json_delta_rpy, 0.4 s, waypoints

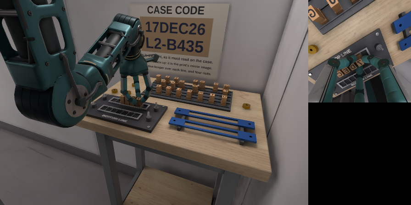R 361 131 48, 3 -11 -99, -62 -78 7, 17, tips 0 -17 153, 13 7 152, -16 9 153. Base. Camera 0 -308 354, 61 62 -50, 70 -71 -1

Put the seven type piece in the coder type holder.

{"arm": {"position": {"x": -0.1, "y": -0.3, "z": 0.6}, "rotation": {"roll": -0.3, "pitch": -0.4, "yaw": 0.0}, "grip": 0.15, "thumb": {"thumb_x": 0.0, "thumb_y": -3.1, "thumb_z": 0.2}, "index": {"index_x": 2.7, "index_y": 1.4, "index_z": 0.1}, "middle": {"middle_x": -1.9, "middle_y": 1.2, "middle_z": 0.2}}}
